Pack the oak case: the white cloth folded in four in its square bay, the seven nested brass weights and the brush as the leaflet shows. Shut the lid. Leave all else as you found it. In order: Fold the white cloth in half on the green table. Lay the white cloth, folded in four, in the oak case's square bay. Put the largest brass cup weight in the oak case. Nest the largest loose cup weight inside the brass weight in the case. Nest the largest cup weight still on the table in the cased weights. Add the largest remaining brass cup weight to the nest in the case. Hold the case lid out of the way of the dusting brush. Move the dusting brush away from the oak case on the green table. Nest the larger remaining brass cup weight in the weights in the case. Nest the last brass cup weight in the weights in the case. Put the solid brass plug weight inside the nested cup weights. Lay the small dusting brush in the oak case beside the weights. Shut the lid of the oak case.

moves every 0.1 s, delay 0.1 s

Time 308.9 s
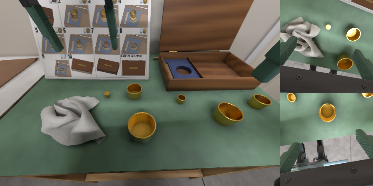C547 R557522279500600500600500508110e622504263 L471524306500600500600500507110e407497271

hold
R500498500 L500498500
R500494499e500494498 L500494499e501502504
R500489499e500488497 L500488499e502501506
R500484499e500483497 L500484499e503496505
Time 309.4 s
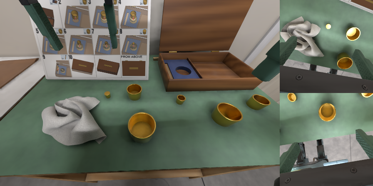C547 R557522279500600500600500508110e622505263 L471524306500600500600500507110e408498272

R500479499e499480497 L500480499e504491503
R500475500501500500500e498478497 L500476500e506488503
R500475500e498477497 L500475500501500500500e506486501
R500478500e499478496 L500478500e504483499
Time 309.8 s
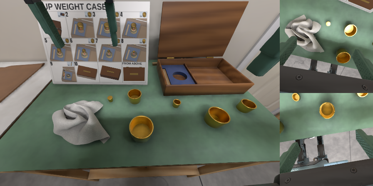C547 R557521282500600501600500508110e621506265 L471523309500600501600500507110e409504277

R500480500e499480497 L500480500e503481497
R500480500e499480497 L500480500e503479496
R500481500e499481497 L500481500e502480496
R500482500e499482497 L500482500e502481497
